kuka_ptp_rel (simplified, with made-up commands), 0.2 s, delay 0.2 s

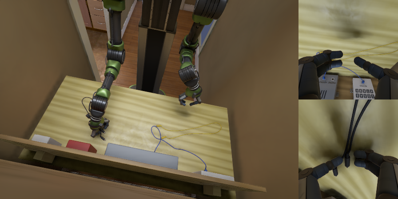R joints -1 4 89 -11 -53 -152, 566 -214 1, 5 12 -99, -93 37 0, 23, tips 0 -21 129, 12 20 130, -12 20 131. L joints -4 -24 139 -42 -100 -95, 343 280 147, 24 0 -97, 0 100 0, 24, tips 0 21 130, 12 -20 131, -12 -20 131. Torso joints 693. Base. Camera 828 41 955, -50 0 -87, -17 98 10

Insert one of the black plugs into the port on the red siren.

R: GRIP(9.5)
R: SET_thumb({thumb_x 0.0, thumb_y 3.0, thumb_z 0.6})
R: SET_index({index_x 0.0, index_y -2.7, index_z 0.7})
R: SET_middle({middle_x 0.0, middle_y -3.7, middle_z 0.0})
L: GRIP(24.1)
